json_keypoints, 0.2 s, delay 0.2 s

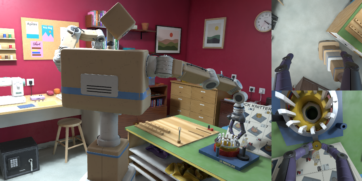R 313 -690 878, 0 0 -100, 76 65 0, 18, tips 0 -18 145, 0 17 146. L 454 279 1163, 0 0 -100, 0 -100 0, 126, tips 0 75 146, 0 -74 147. Base. Camera -1069 -448 1380, 95 26 -19, 27 -96 2
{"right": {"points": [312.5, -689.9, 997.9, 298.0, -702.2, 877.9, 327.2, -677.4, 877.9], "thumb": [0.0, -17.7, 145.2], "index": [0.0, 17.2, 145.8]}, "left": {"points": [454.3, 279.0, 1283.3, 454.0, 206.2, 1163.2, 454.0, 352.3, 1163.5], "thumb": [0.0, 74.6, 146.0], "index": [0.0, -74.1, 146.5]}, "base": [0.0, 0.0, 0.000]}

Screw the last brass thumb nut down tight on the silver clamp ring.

{"right": {"points": [312.7, -689.4, 998.3, 302.6, -695.4, 878.3, 322.7, -682.7, 878.4], "thumb": [0.0, 7.1, 132.8], "index": [0.0, -18.6, 125.3]}, "left": {"points": [454.3, 279.1, 1283.3, 454.1, 206.4, 1163.1, 454.1, 352.5, 1163.5]}, "base": [-0.1, -0.2, 0.000]}
